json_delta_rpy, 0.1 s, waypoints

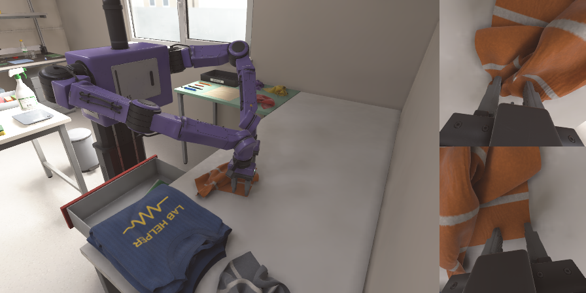R 556 83 794, 1 0 -100, 96 29 1, 40. L 493 228 803, 0 0 -100, -93 -37 0, 40. Base. Camera 935 -549 1416, -52 69 -50, 79 61 0

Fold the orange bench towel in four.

{"right": {"position": {"x": 0.2, "y": 0.2, "z": -1.2}, "rotation": {"roll": -0.1, "pitch": 0.0, "yaw": -0.1}, "grip": 0.35}, "left": {"position": {"x": 0.7, "y": 0.2, "z": 0.4}, "rotation": {"roll": -0.5, "pitch": 0.0, "yaw": 0.3}, "grip": 0.38}, "base": {"forward": 0.7, "left": 0.0, "turn_left": 0.0}}
